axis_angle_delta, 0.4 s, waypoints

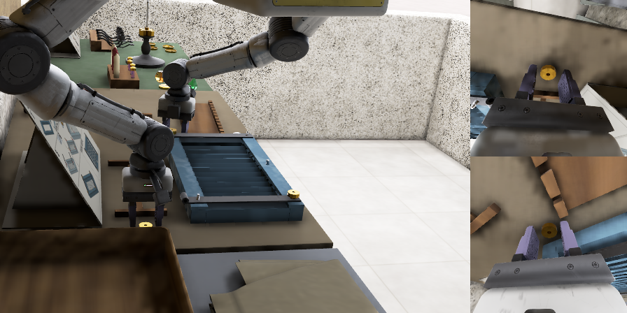R 530 -41 826, 0 0 -100, -65 -76 0, 40. L 79 263 828, 1 0 -100, 35 93 0, 40. Base. Camera -943 767 1412, 77 -53 -36, -54 -84 9

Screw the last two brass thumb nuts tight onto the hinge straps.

right position: 0.0 0.0 -0.7; rotation: -0.41 -0.86 -0.31 0.1
left position: 0.0 0.0 -0.6; rotation: 0.03 0.35 -0.93 0.2
base: 0.1 0.0 0.0
